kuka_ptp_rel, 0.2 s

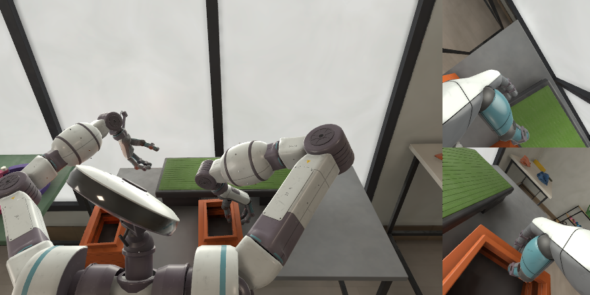R joints -23 140 50 125 94 -95 157, 586 -236 101, -14 5 -99, 8 -99 -6, 29, tips 22 32 153, 30 81 154, 6 81 154. L joints 124 43 -80 76 107 -84 124, 883 160 196, 0 -88 -47, 0 -47 88, 86, tips 22 -5 153, 30 -111 155, 6 -111 154. Torso joints 271. Base. Camera -309 -233 1065, 82 4 -57, 3 -100 -4

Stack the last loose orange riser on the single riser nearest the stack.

R: PTP_REL {A1 -0.07, A2 0.21, A3 -0.08, A4 -0.02, A5 -0.08, A6 -0.07, A7 0.22}
R: GRIP(14.0)
R: SET_thumb({thumb_x -0.7, thumb_y -7.6, thumb_z 3.5})
R: SET_index({index_x 0.3, index_y 5.1, index_z 2.2})
R: SET_middle({middle_x 0.3, middle_y 3.0, middle_z 1.6})
L: PTP_REL {A1 -0.09, A2 -0.05, A3 -0.01, A4 0.06, A5 -0.06, A6 0.12, A7 0.06}
L: GRIP(85.4)
